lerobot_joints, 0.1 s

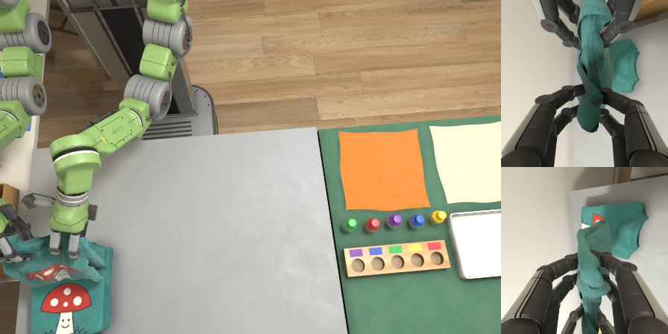R joints 2 5 67 64 145 124 -43, 655 -184 289, 58 13 -81, -81 1 -58, 3, tips 18 -5 147, 18 13 148, -18 12 148, -18 -7 146. L joints -23 21 43 72 46 -117 58, 653 -76 293, 55 -36 -76, -81 1 -59, 4, tips 19 16 146, 18 -4 144, -18 -8 145, -18 12 147. Torso joints 694. Base. Camera 799 311 1179, -32 3 -95, 10 100 0
{"right_j1.pos": 1.8, "right_j2.pos": 4.6, "right_j3.pos": 67.0, "right_j4.pos": 63.7, "right_j5.pos": 145.1, "right_j6.pos": 123.8, "right_j7.pos": -42.9, "right_grip.pos": 2, "right_thumb_x.pos": 17.6, "right_thumb_y.pos": -5.4, "right_thumb_z.pos": 146.9, "right_index_x.pos": 18.4, "right_index_y.pos": 13.2, "right_index_z.pos": 148.2, "right_middle_x.pos": -18.4, "right_middle_y.pos": 12.5, "right_middle_z.pos": 148.0, "right_ring_x.pos": -18.4, "right_ring_y.pos": -7.4, "right_ring_z.pos": 146.3, "left_j1.pos": -22.7, "left_j2.pos": 21.2, "left_j3.pos": 42.7, "left_j4.pos": 71.9, "left_j5.pos": 46.0, "left_j6.pos": -117.0, "left_j7.pos": 57.7, "left_grip.pos": 3, "left_thumb_x.pos": 18.7, "left_thumb_y.pos": 15.9, "left_thumb_z.pos": 145.6, "left_index_x.pos": 18.4, "left_index_y.pos": -3.7, "left_index_z.pos": 143.7, "left_middle_x.pos": -18.4, "left_middle_y.pos": -8.1, "left_middle_z.pos": 145.2, "left_ring_x.pos": -18.4, "left_ring_y.pos": 11.8, "left_ring_z.pos": 146.6, "t1.pos": 694.0, "forward.pos": 0.0, "left.pos": 0.0, "turn_left.pos": 0.0}

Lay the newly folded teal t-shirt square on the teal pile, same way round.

{"right_j1.pos": 1.6, "right_j2.pos": 4.6, "right_j3.pos": 67.1, "right_j4.pos": 63.7, "right_j5.pos": 144.8, "right_j6.pos": 124.0, "right_j7.pos": -42.8, "right_grip.pos": 0, "right_thumb_x.pos": 18.6, "right_thumb_y.pos": 27.8, "right_thumb_z.pos": 124.4, "right_index_x.pos": 18.4, "right_index_y.pos": -34.9, "right_index_z.pos": 113.0, "right_middle_x.pos": -18.4, "right_middle_y.pos": -34.1, "right_middle_z.pos": 113.8, "right_ring_x.pos": -18.4, "right_ring_y.pos": 34.9, "right_ring_z.pos": 114.0, "left_j1.pos": -22.4, "left_j2.pos": 21.1, "left_j3.pos": 42.8, "left_j4.pos": 72.0, "left_j5.pos": 46.5, "left_j6.pos": -117.1, "left_j7.pos": 57.8, "left_grip.pos": 0, "left_thumb_x.pos": 18.7, "left_thumb_y.pos": 3.5, "left_thumb_z.pos": 140.4, "left_index_x.pos": 18.4, "left_index_y.pos": 11.6, "left_index_z.pos": 136.2, "left_middle_x.pos": -18.4, "left_middle_y.pos": 10.4, "left_middle_z.pos": 136.4, "left_ring_x.pos": -18.4, "left_ring_y.pos": -10.8, "left_ring_z.pos": 135.8, "t1.pos": 694.0, "forward.pos": 21.4, "left.pos": -34.1, "turn_left.pos": 0.0}
